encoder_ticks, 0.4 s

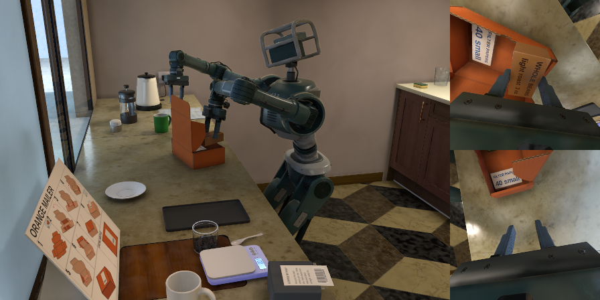R joints 108 44 -84 79 108 -99 -67, 524 -228 229, 7 24 -97, 96 26 13, 40. L joints 115 16 -100 107 -79 86 116, 400 22 128, 19 10 -98, -47 88 0, 56. Torso joints 374. Base. Camera 704 1746 692, -20 -92 -34, -98 21 0
3275,2551,1092,2947,3277,926,1290,40,3355,2233,907,3269,1147,3025,3371,56,374,0,0,2048

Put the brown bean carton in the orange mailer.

3274,2551,1092,2950,3277,928,1292,40,3325,2129,894,3113,1112,3001,3202,55,375,0,0,2048
